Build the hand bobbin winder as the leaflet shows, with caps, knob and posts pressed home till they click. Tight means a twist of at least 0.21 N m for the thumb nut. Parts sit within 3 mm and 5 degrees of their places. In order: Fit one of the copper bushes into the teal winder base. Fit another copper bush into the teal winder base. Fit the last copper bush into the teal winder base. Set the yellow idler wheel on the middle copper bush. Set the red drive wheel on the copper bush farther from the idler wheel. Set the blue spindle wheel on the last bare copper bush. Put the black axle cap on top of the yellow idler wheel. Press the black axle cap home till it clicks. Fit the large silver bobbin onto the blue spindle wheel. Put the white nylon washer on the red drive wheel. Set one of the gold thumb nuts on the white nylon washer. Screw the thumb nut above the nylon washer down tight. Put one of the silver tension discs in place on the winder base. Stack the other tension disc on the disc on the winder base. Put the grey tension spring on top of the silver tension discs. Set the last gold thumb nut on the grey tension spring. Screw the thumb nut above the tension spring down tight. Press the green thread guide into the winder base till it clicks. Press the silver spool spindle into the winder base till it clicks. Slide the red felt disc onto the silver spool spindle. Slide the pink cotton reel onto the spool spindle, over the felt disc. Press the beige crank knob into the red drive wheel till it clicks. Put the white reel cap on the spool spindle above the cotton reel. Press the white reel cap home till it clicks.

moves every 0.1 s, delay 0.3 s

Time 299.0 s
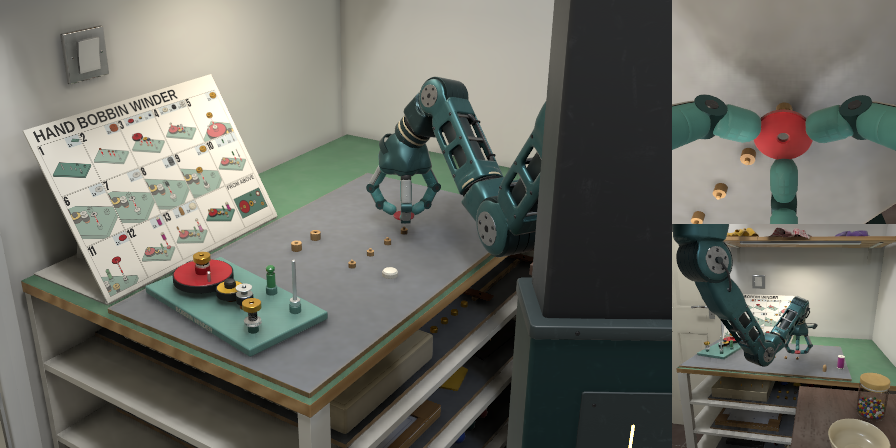C524 R528654605500600500585500448032t500475636i521512636m479512636e564632544

hold
hold
hold
hold
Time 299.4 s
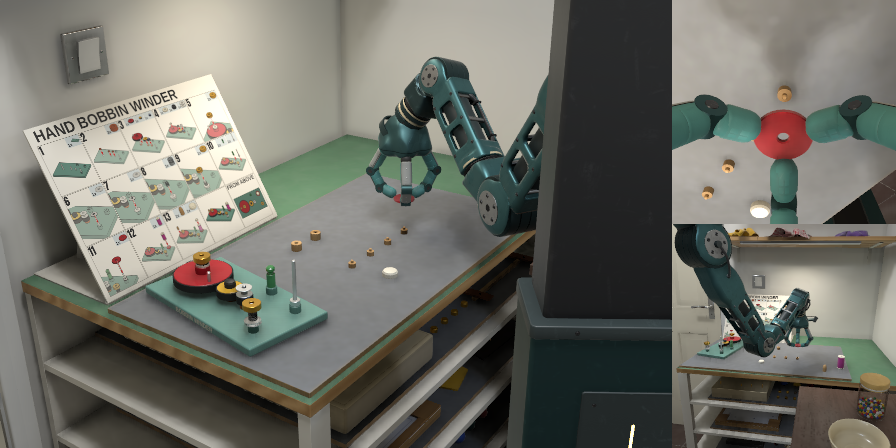C524 R528649605500600500585500448032t500475636i521512636m479512636e564626544

hold
R497487498500499500500
R491477493500497500500
R479478484500494500500
R468485475499491500500
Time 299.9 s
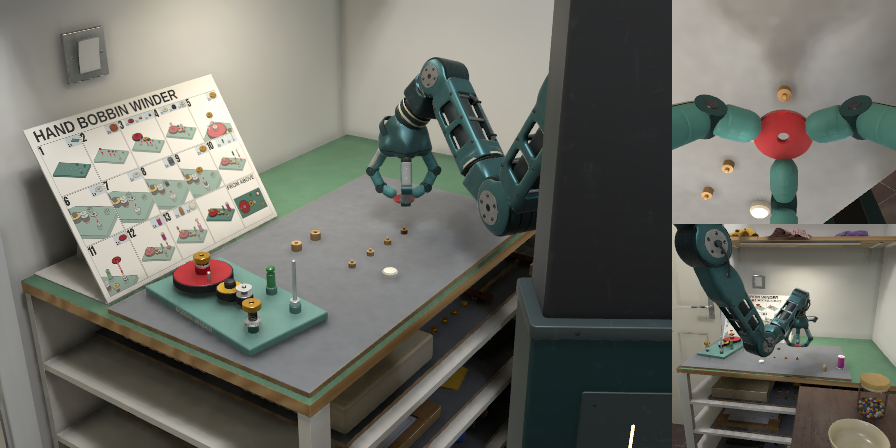C524 R528649605500600500585500448032t500475636i521512636m479512636e564625544

R463491469499490500500
R463494466500489500500
R465495464500489500500
R468495463499489500500
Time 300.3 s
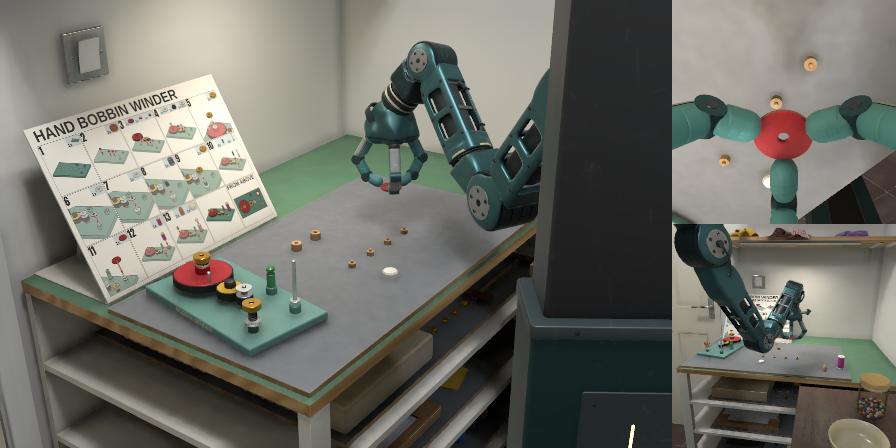C524 R520641599500600500589500455032t500475636i521512636m479512636e559624544

R470496462499489500500
R471496461500489500500
R473495459500489500500
R475495457499489500500
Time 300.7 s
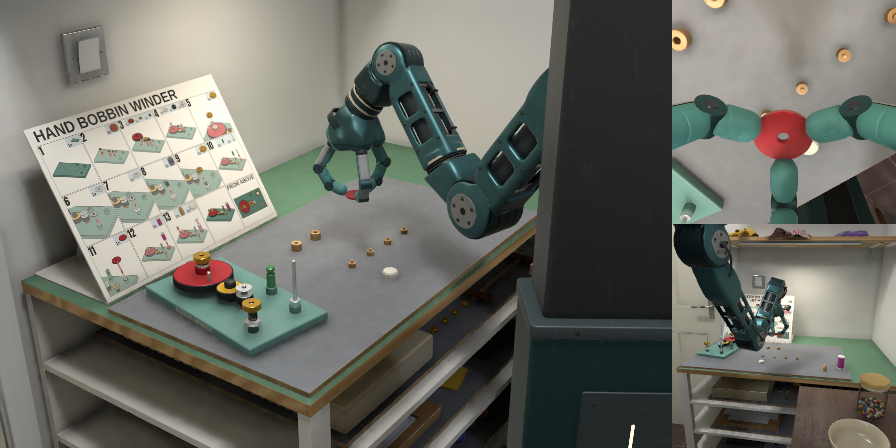C524 R503638581500600500596500473032t500475636i521512636m479512636e550624537

R478495456499489500500
R480495455499488501500
R483495454499488501500
R485496453500489500500
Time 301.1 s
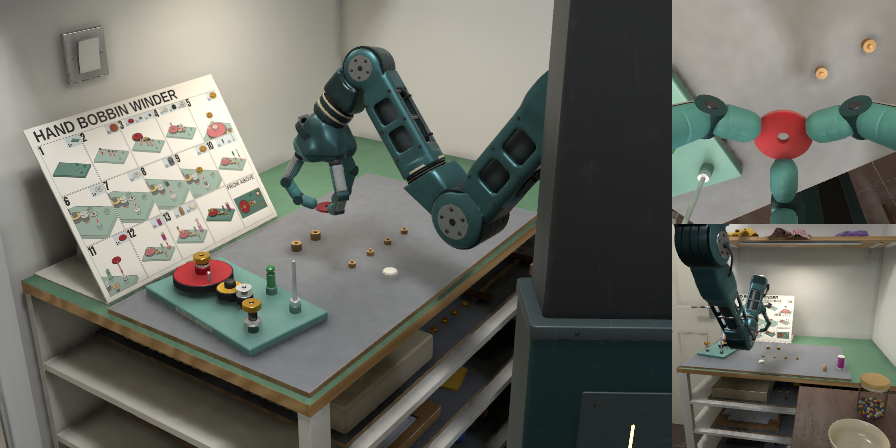C524 R491636563501600500599499489032t500475636i521512636m479512636e544625530

R488496452500489500500
R490497454499489500500
R493503464499491500500
R497510476499494500500
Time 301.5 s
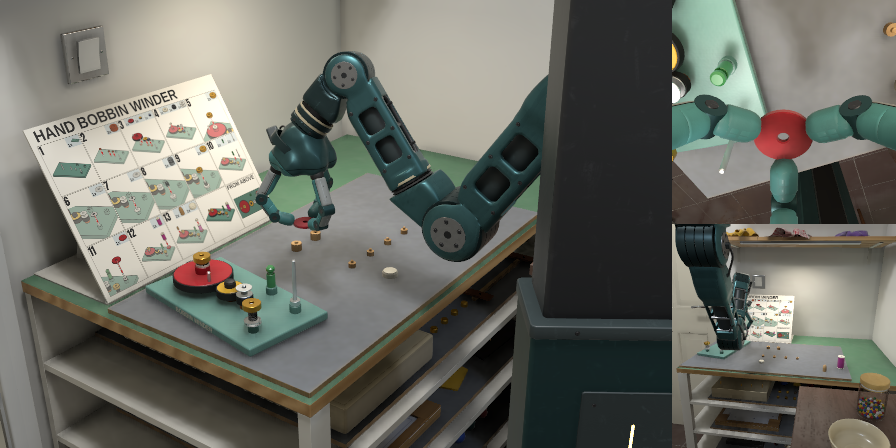C524 R485634545500600500600500504032t500475636i521512636m479512636e541625524

R499508488
R500503497
hold
hold
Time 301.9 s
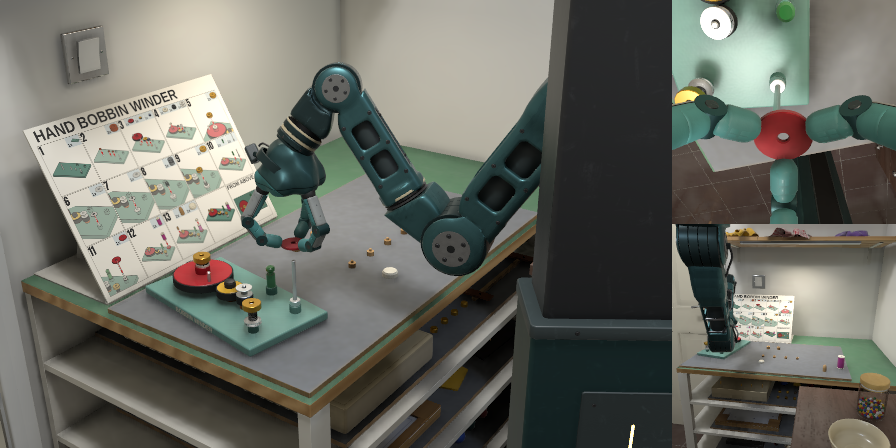C524 R482636529501600500598499518032t500475636i521512636m479512636e541627516

hold
R499502500
R499505501
R499506501
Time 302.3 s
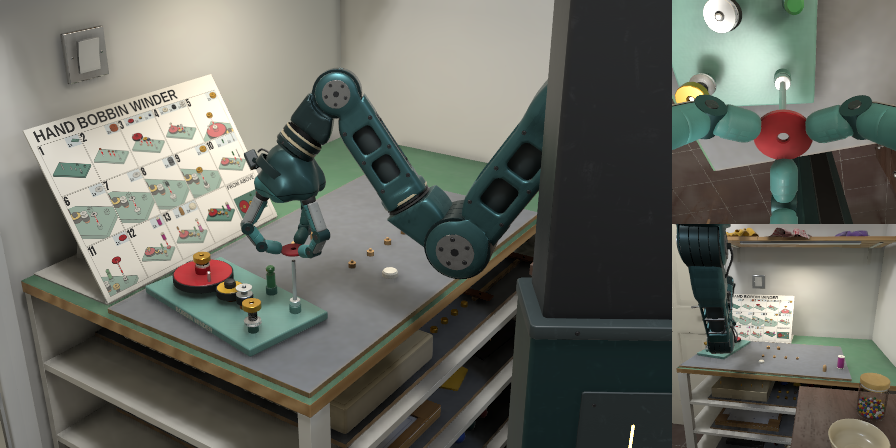C524 R482637528501600499598500518032t500475636i521512636m479512636e541627516

R500506500
R500505500
R500505500500500501500
R500505500
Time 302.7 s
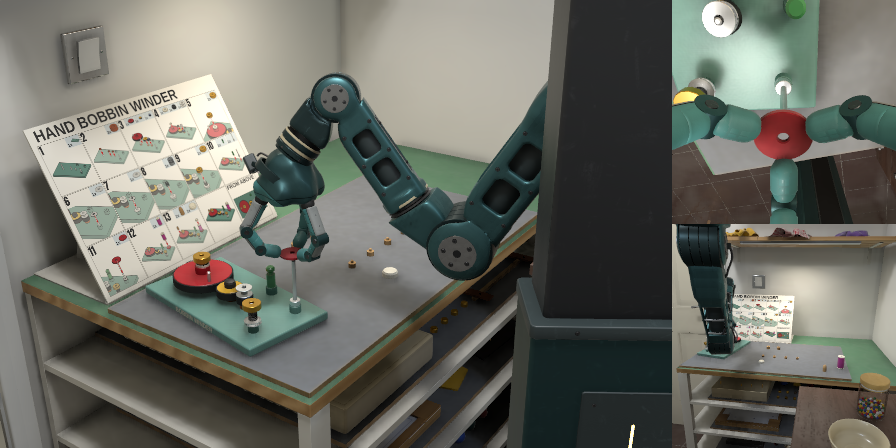C524 R481639529501600499598500518032t500475636i521512636m479512636e542628516

R501504500
R500504500
R500505500
R500504500
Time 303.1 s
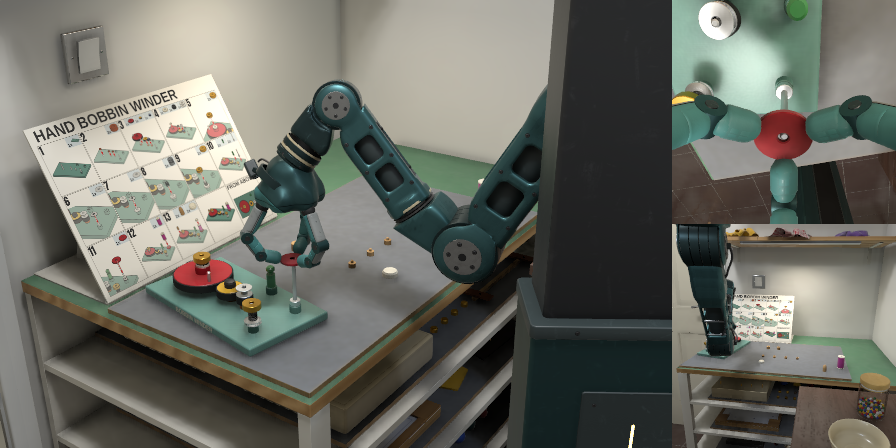C524 R481641529500600499598500518032t500475636i521512636m479512636e544629515

hold
hold
R500509500
R500518500t500505497i495496498
